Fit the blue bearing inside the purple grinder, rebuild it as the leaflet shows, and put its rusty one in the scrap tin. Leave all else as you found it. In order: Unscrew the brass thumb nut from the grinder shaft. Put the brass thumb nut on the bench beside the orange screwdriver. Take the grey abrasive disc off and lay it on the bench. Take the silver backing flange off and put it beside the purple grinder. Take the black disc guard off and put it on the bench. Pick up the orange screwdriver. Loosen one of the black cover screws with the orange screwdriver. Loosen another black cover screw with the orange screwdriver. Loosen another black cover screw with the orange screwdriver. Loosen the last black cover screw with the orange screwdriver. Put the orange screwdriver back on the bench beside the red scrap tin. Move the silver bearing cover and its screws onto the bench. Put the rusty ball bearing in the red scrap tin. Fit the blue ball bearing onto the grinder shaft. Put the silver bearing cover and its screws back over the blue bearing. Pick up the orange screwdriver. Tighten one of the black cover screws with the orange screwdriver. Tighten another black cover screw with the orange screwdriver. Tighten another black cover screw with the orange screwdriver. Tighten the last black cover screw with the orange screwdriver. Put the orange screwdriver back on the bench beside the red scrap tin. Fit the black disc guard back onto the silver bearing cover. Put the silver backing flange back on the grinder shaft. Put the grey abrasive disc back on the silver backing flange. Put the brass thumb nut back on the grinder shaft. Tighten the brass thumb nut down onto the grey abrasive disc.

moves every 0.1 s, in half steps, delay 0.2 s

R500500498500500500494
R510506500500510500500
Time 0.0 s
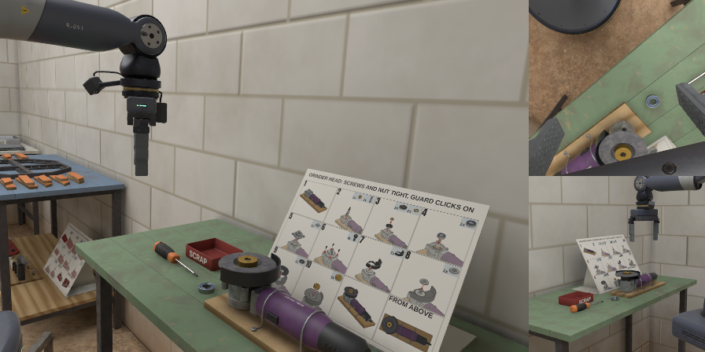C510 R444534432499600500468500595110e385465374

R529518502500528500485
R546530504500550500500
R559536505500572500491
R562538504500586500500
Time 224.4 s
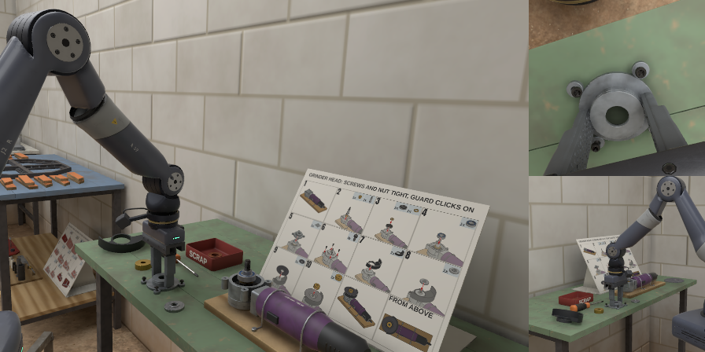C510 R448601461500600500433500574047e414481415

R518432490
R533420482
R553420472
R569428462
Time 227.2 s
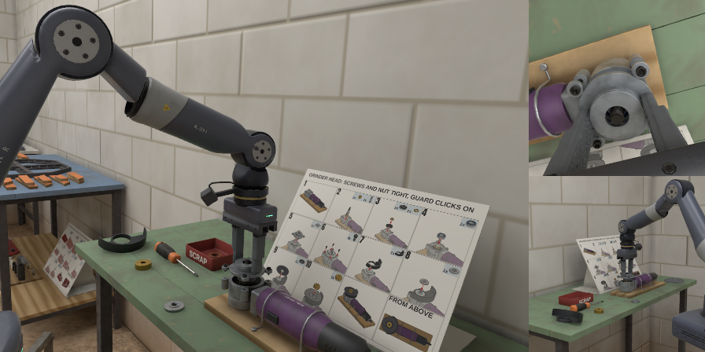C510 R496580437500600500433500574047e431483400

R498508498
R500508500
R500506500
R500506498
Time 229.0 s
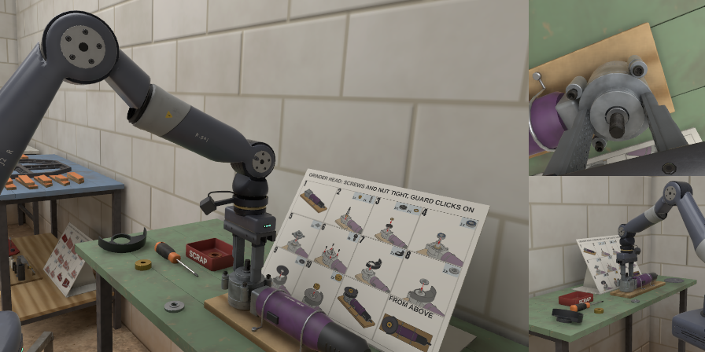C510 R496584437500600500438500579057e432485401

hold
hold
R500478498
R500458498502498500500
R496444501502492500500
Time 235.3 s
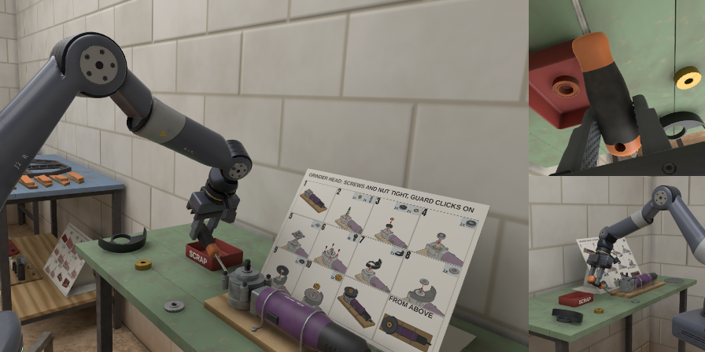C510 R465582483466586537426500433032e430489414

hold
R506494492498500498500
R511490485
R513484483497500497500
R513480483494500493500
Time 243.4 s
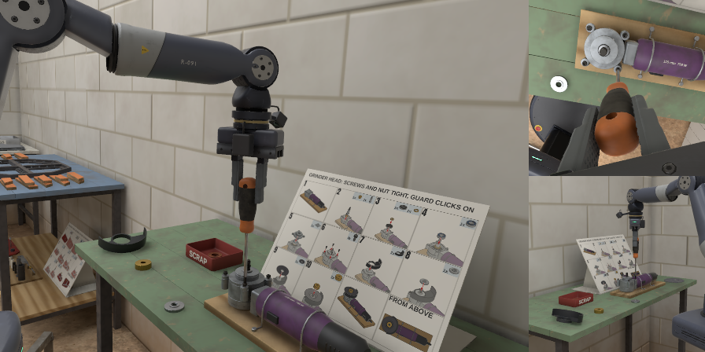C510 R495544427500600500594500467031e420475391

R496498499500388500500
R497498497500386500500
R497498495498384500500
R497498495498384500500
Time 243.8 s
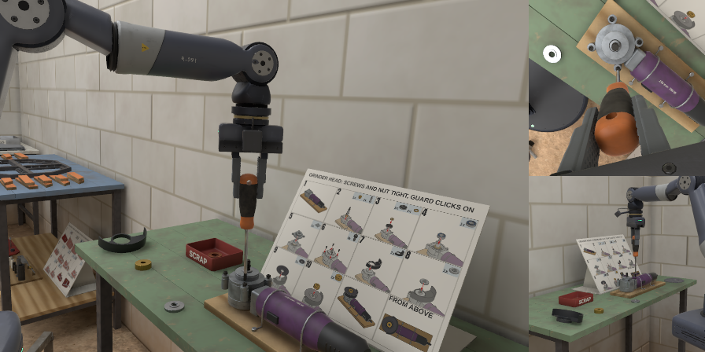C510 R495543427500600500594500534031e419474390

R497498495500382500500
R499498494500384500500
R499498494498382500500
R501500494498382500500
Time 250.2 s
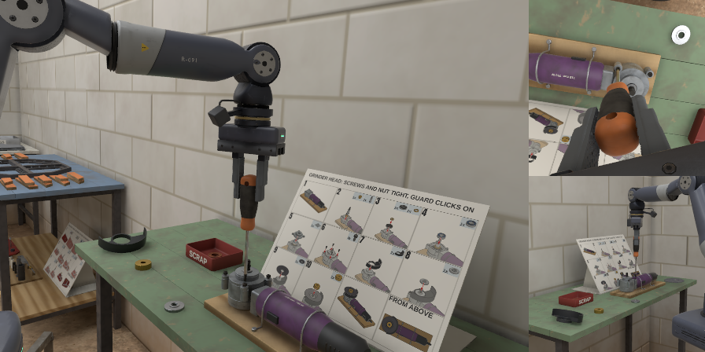C510 R495543425500600500401500515031e420475390

R502498502498384500500
R500500502500384500500
R498500502500384500500
R498498502500390500500
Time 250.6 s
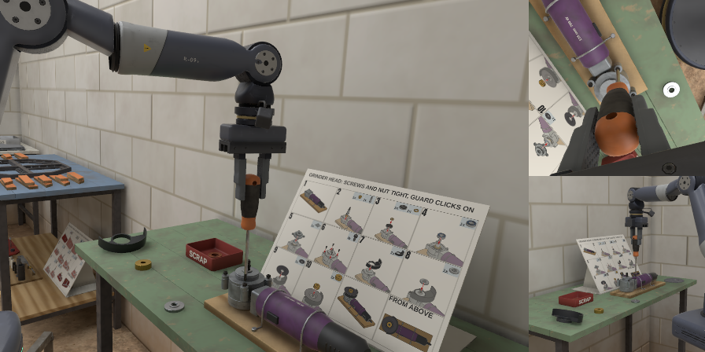C510 R496543426500600500426500433031e421475390

R500498500500434500500
R500498498500476500500
hold
hold
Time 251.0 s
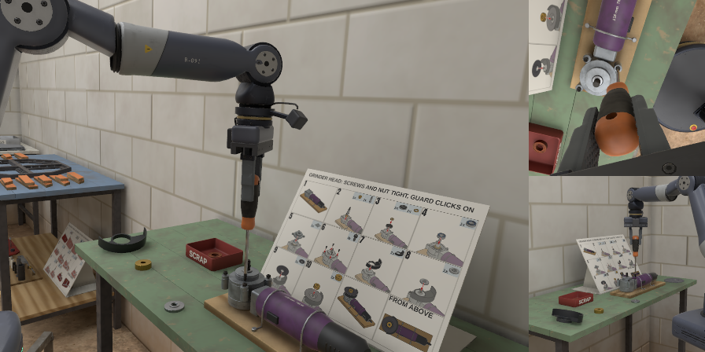C510 R496543426500600500480500402031e421475391

hold
hold
R498508498
R498514498500506500500
R498512498500548500500
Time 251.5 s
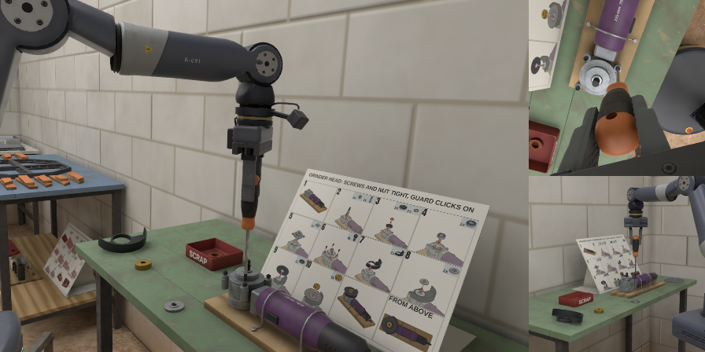C510 R496543426500600500480500402031e421475391

R499504496502592500500
R499504494502612500500
R497504495502616500500
R497504497500618500500
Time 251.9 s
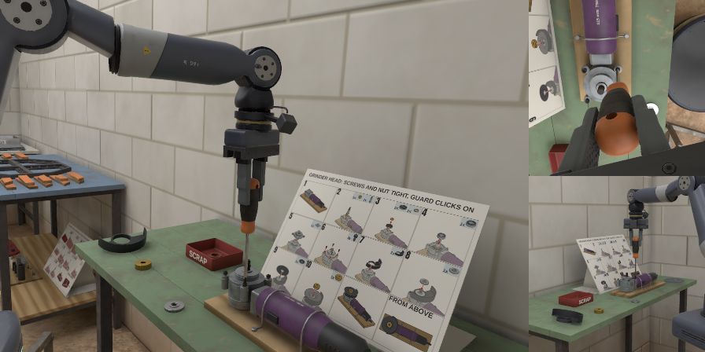C510 R496544426500600500430500428031e421475390

R497504497500618500500
R497504497500620500500
R495504497502618500500
R495504497502618500500
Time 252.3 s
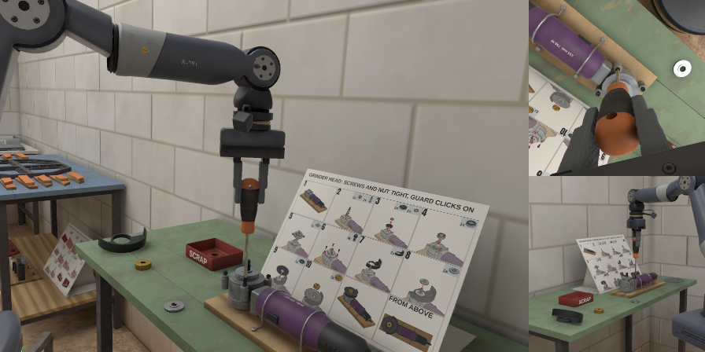C510 R495544426500600500400500508031e420475390

R496504499500618500500
R496504501500620500500
R496504501500618500500
R498504500502620500500
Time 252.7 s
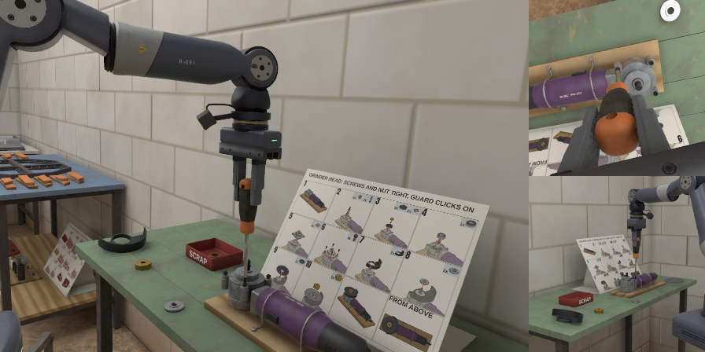C510 R495544426500600500443500582031e419474390

R498504500502618502500
R498504500502618502500
R498504502500620500500
R498504502500620500500
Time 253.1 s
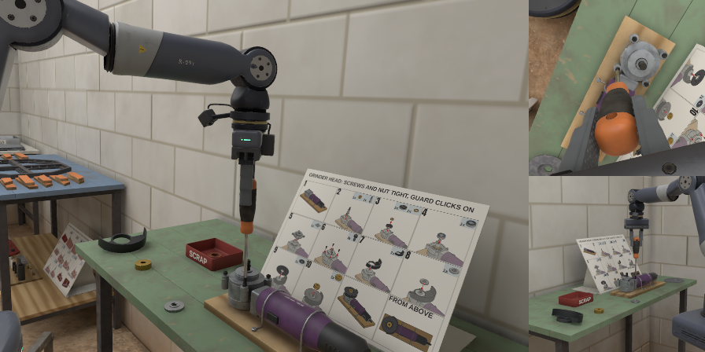C510 R494544426500600500538499592031e419474390

R500502502502618500500
R502504500502618502500
R502504500502616502500
R502504500502618500500
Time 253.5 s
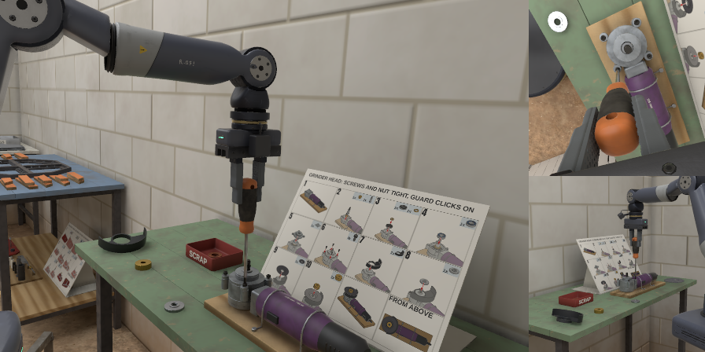C510 R495545427500600500595500530031e420475391

R502502500500612500500
R500494500500570500500
R500486498500516500500
R498486498500456500500
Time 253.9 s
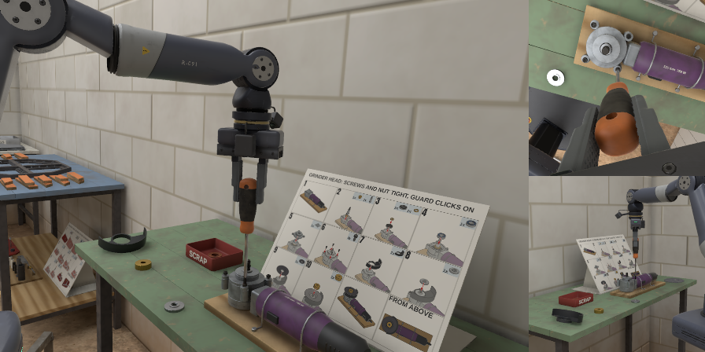C510 R495544427500600500595500468031e420475391

R495494497500408500500
R495498497500386500500
R495498497500386500500
R497498495498386500500
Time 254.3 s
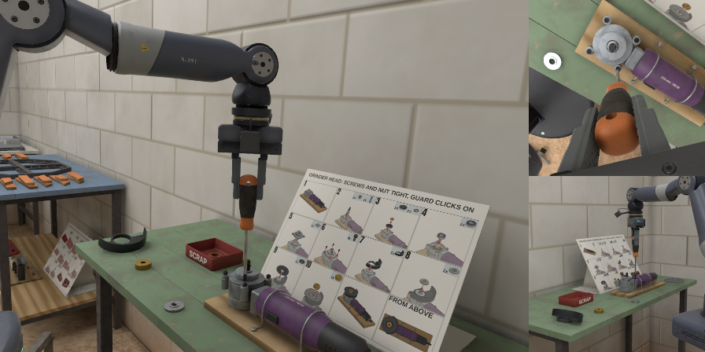C510 R495543427500600500594500535031e420474390

R497498495498384500500
R499498494498382500500
R499498494500382500500
R499498494500382500500
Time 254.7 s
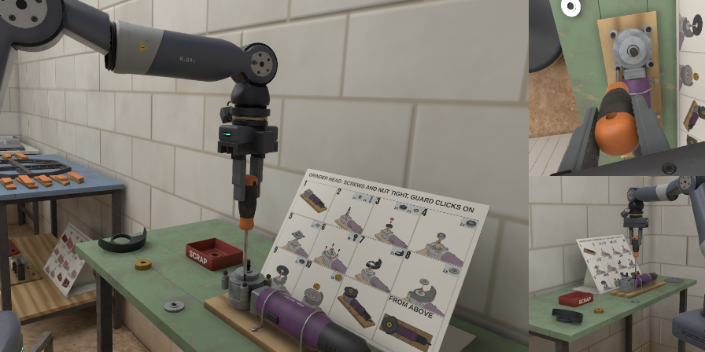C510 R494543426500600500534500594031e419474390

R499498494498382500500
R501498496498382500500
R502498498500384500500
R501498496500384500500
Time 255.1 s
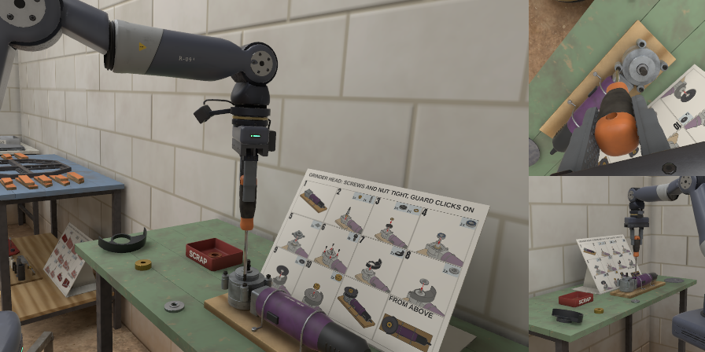C510 R495543426500600500448500586031e419474390

R501498496498384498500
R503498497498384498500
R504500499500384500500
R502500500500382500500
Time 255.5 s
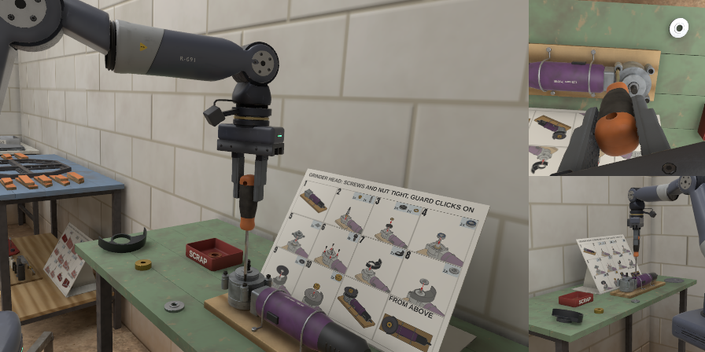C510 R495543425500600500403500526031e420474390

R502498500498384500500
R500498502498384500500
R500498502500382500500
R500498502500384500500
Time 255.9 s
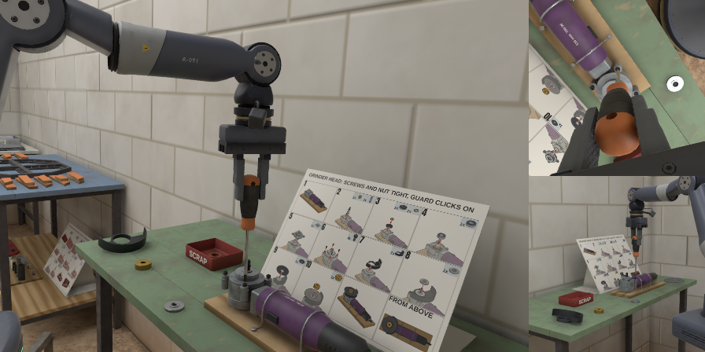C510 R496543426500600500419500442031e421475390

R500500502500392498500
R498508502500430500500
R498514498500484500500
R499510496500546500500
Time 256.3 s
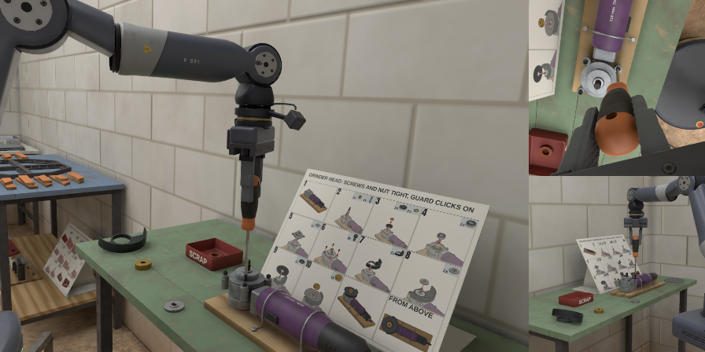C510 R496543427500600500478500402031e421475391

R499504496502592500500
R499504494502614500500
R497504495502618500500
R497504497502620500500
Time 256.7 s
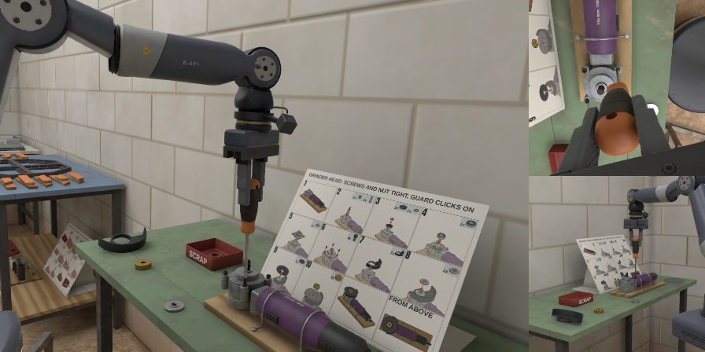C510 R496545426500600500423500437031e421475390

R497504497500618500500
R497504497502620500500
R495502497502618500500
R496502499502618500500
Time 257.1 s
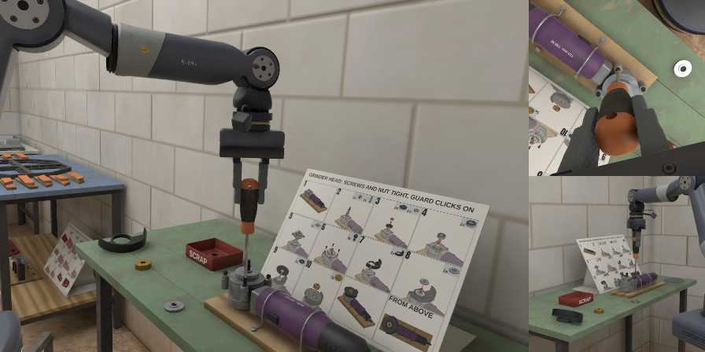C510 R495545425500600500400500508031e420475390

R496502499500618500500
R498504500502620502500
R498504500502618500500
R496502501502618500500
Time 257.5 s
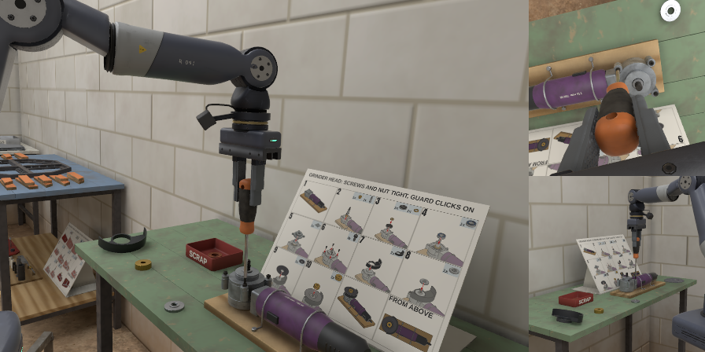C510 R495545426500600500443500582031e419474390

R498502500502618500500
R498502502502618500500
R498502502500620500500
R500502502500620500500
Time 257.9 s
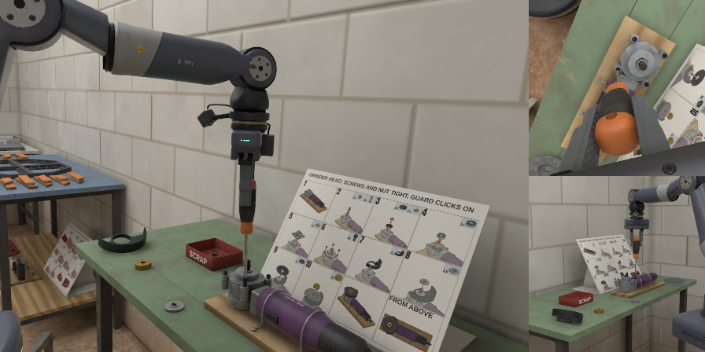C510 R494545426500600500527500596031e419474390

R502502502502618502500
R502502500502618500500
R500504500502618500500
R502504500502620500500
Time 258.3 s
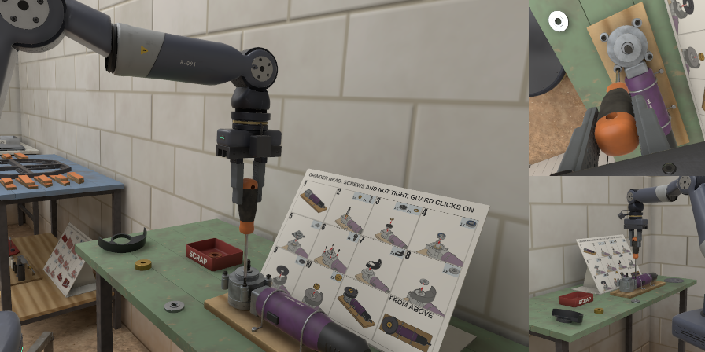C510 R495545427500600500591500541031e420475391

R502502500500612500500
R502502500500570500500
R500502498500526500500
hold
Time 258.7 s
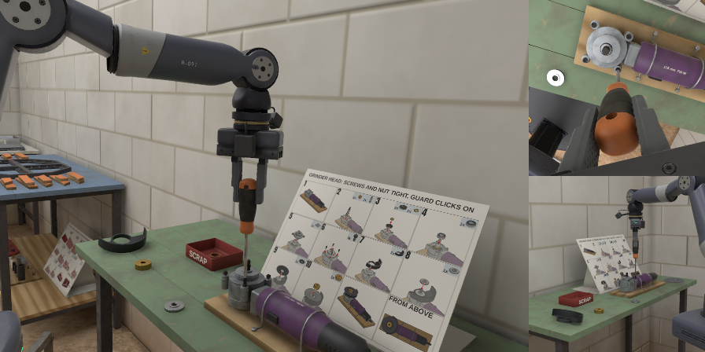C510 R495545427500600500595500469031e420475391

hold
R500494498
R500486498500494500500
R498486498500452500500
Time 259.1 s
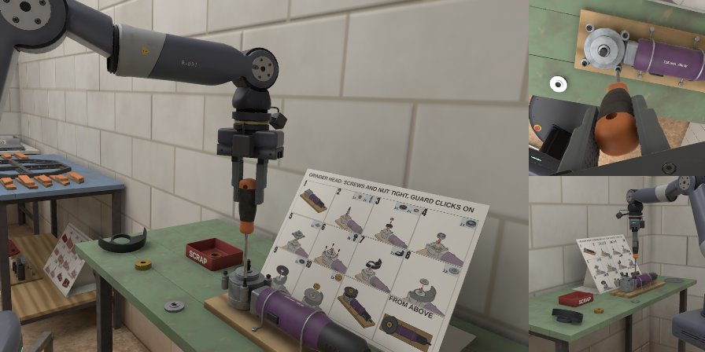C510 R495544427500600500594500467031e420475391

R495494497500408500500
R495498497500386500500
R495498495498384500500
R497498495498384500500
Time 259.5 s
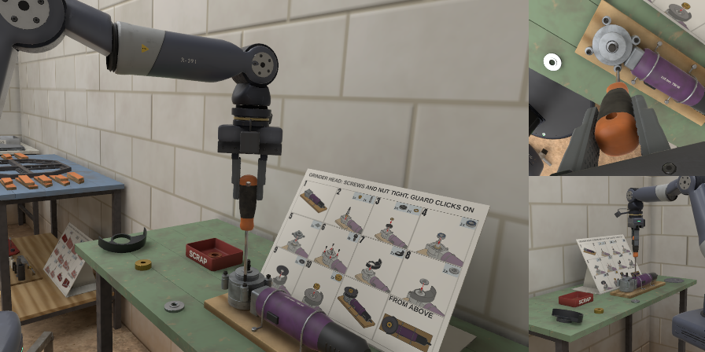C510 R495543427500600500594500534031e420474390

R497498495498384500500
R497498495500382500500
R499498494500382500500
R501498494498384500500
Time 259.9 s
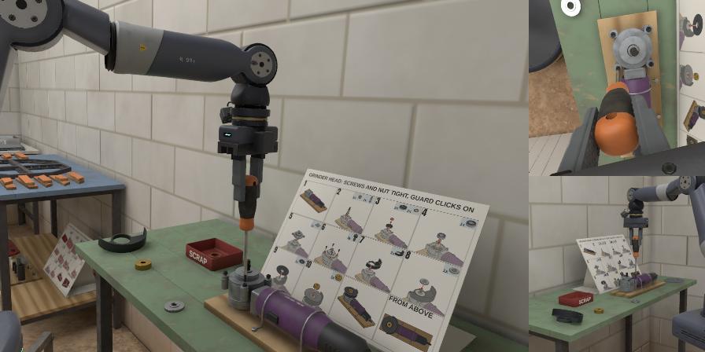C510 R494543426500600500534500594031e419474390

R501498496498382500500
R499498496498384500500
R501498496500382500500
R501498496500386500500
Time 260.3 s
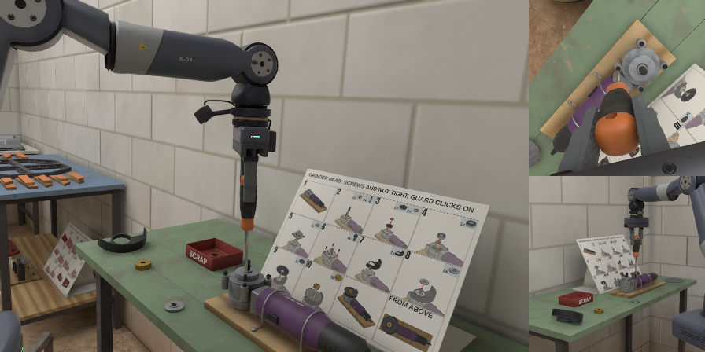C510 R494543426500600500458500591031e419474390

R503500497498384500500
R503500497498382498500
R502498500500382500500
R502496500500384500500
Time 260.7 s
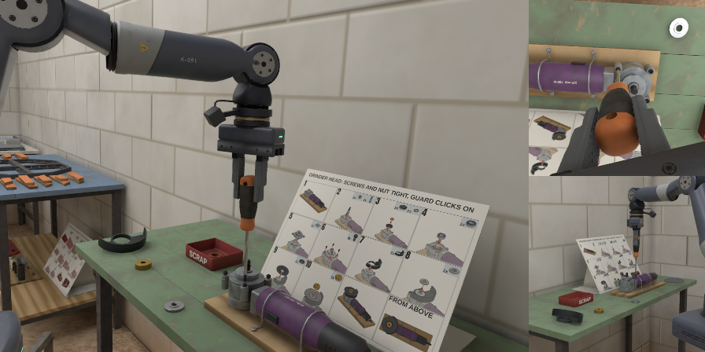C510 R495543425500600500403500525031e420475390

R502498500500382500500
R502500502500384498500
R500498502500382498500
R498498502498382500500
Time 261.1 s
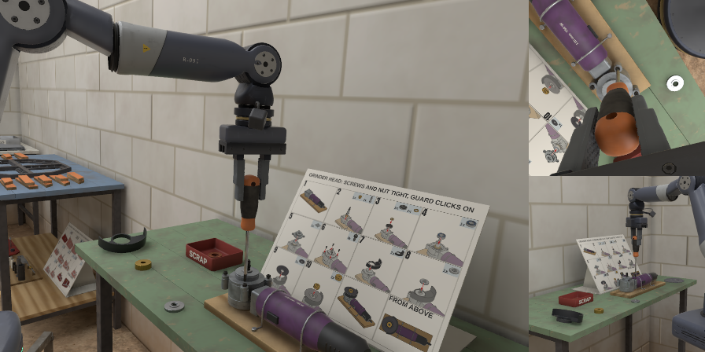C510 R496543426500600500419500442031e420475390

R498500502498394500500
R500508500500434500500
R500514498500482500500
R499510496500544500500
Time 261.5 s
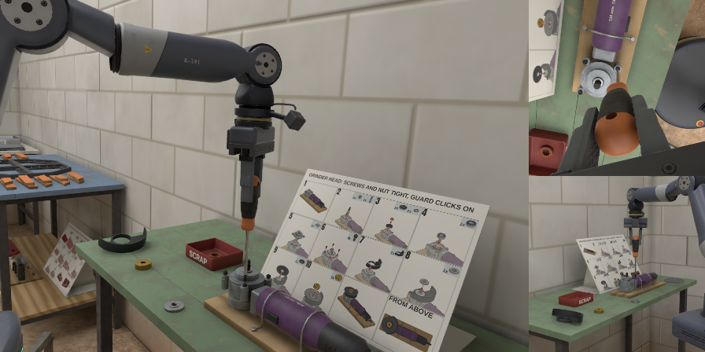C510 R496544426500600500478500402031e421475391

R497504497502592500500
R497504495502614500500
R497504495502618500500
R497504497502620500500
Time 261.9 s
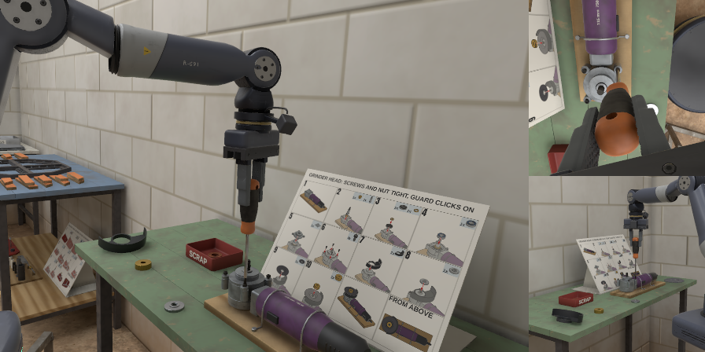C510 R496545426500600500431500428031e421475390

R497504497502618500500
R497504497502618500500
R497504497502620500500
R496504499500620500500
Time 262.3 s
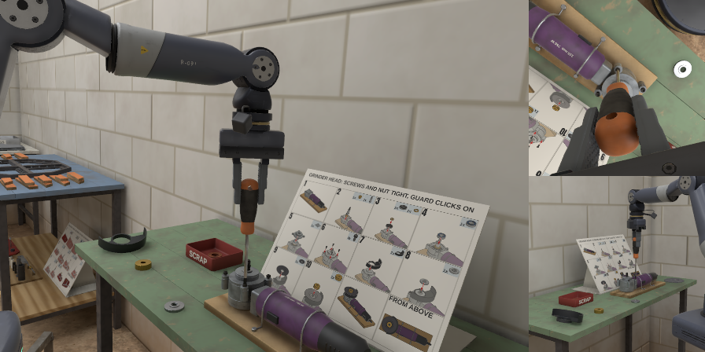C510 R495545425500600500400500508031e420474390

R496504501500620500500
R496504501502618500500
R498504498502618500500
R498504500502618500500
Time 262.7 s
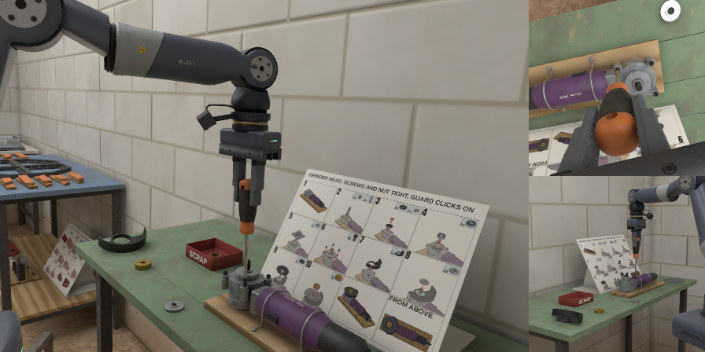C510 R494545426500600500452500588031e419474390

R498504502500620500500
R498504502500620500500
R500504502502620500500
R500504500502620500500
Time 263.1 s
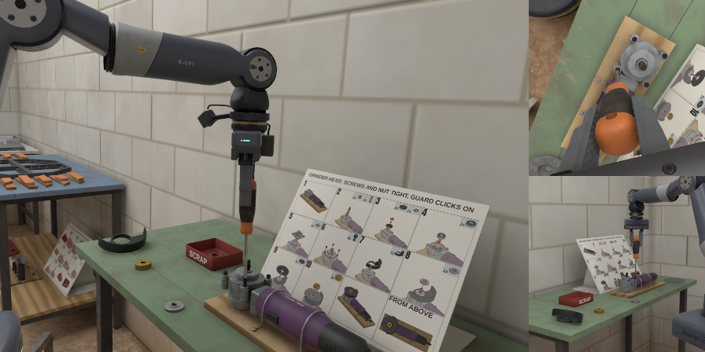C510 R494545426500600500538500593031e419474390

R500504502502618500500
R500504502500618500500
R502504502500620502500
R502504500502618502500
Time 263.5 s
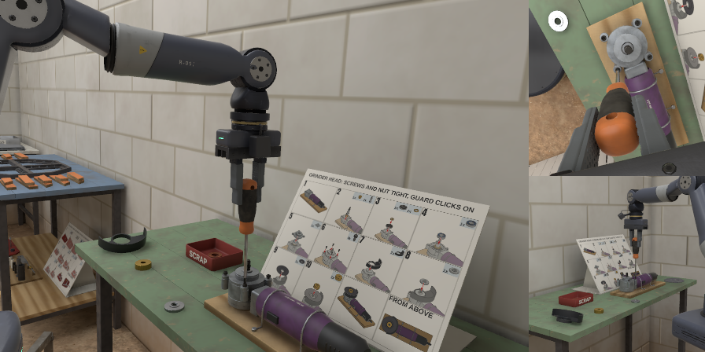C510 R494545427501600500592499540031e420475391

R502502498502610500500
R500494498500570500500
R500486498500518500500
R498486498500458500500
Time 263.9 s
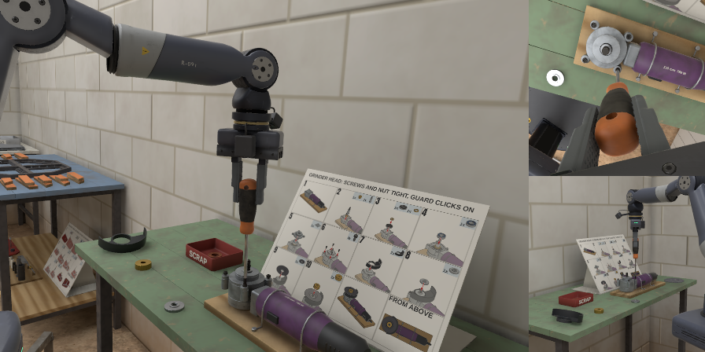C510 R495545427500600500595500469031e420475391

R495494497500410500500
R495498497498386500500
R495498497498384500500
R497498497500382500500
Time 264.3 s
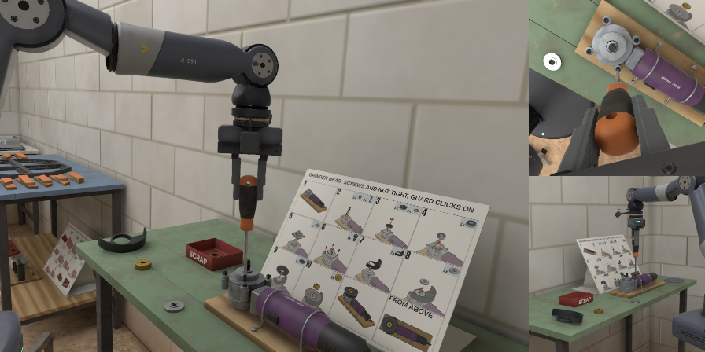C510 R495543427500600500597500523031e420475391

R497498495500386500500
R496498493498384500500
R499498494498384500500
R501498494498384500500
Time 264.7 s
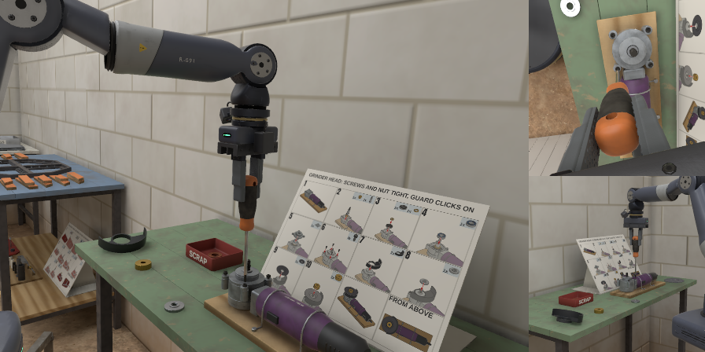C510 R494543426500600500544500590031e419474390

R501498494498382500500
R499498496500382500500
R501498496500384500500
R501500496498384500500
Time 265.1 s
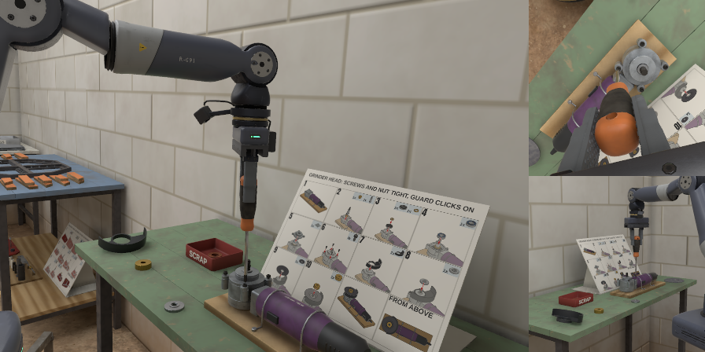C510 R494543426500600500449500586031e419474390

R503500497498382500500
R504498499500382500500
R502498500500384500500
R502498500500384498500
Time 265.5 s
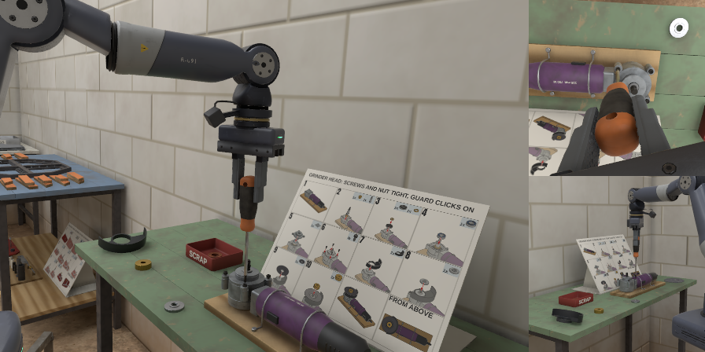C510 R495543425500600500403500526031e420475390

R502498500500382498500
R502498500498382500500
R500498502498382500500
R500498502500384500500
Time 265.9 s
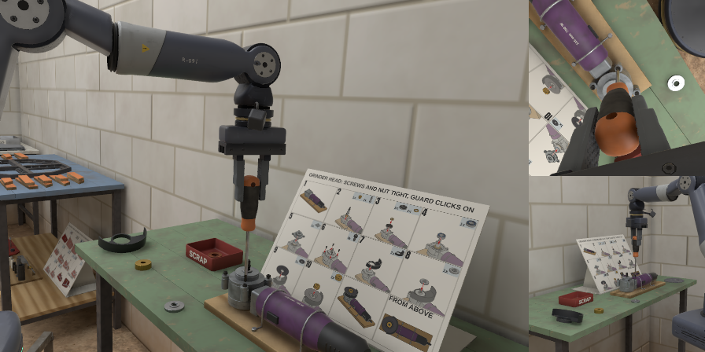C510 R496543426500600500419500441031e421475390

R498498502500390500500
R498500500500430500500
hold
R500498498
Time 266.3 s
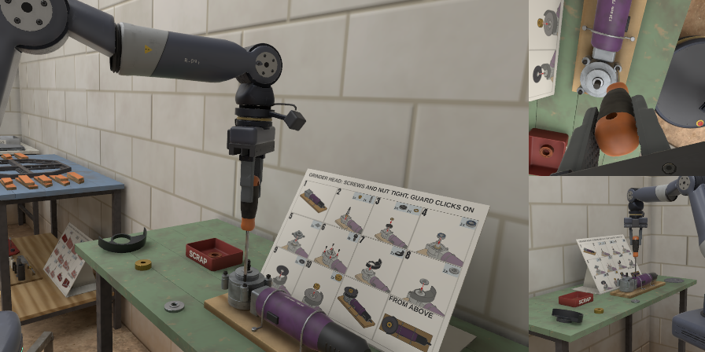C510 R496543426500600500478500402031e421475391

R500498498500500500500
hold
hold
R498506498500504500500
R498514498500514500500
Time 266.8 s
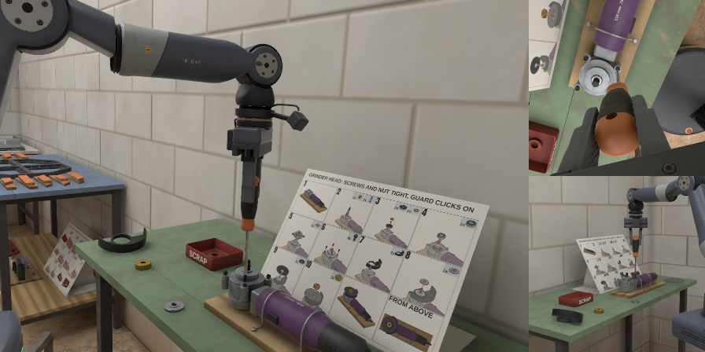C510 R496543426500600500480500402031e421475391

R499510496500540500500
R499504496502568500500
R499504496502584500500
R497504497500588500500
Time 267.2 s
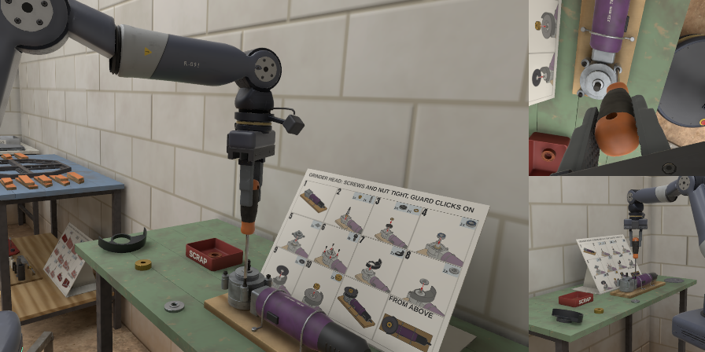C510 R496545426500600500446500416031e421475391

R497504497500592500500
R497504497502592500500
R497504497502594500500
R497504497500592500500
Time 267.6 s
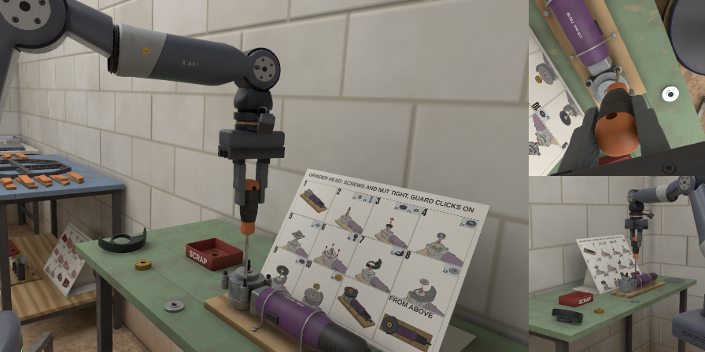C510 R496545426500600500408500461031e420475390

R497504497500594500500
R497504497502594500500
R497504497502594500500
R498504498500592500500
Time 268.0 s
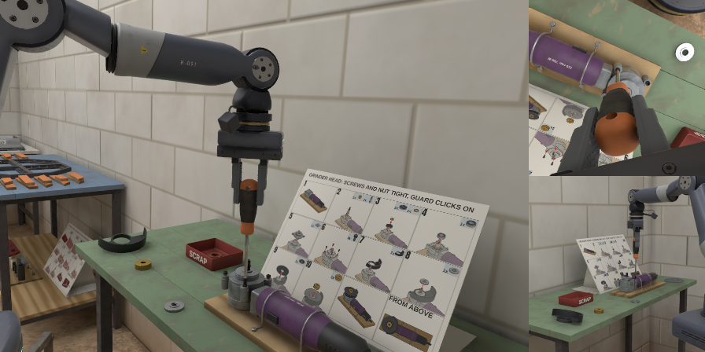C510 R495545425500600500404500529031e420474390

R496504501500594500500
R496504501500594500500
R498504498500594500500
R498504500502594500500
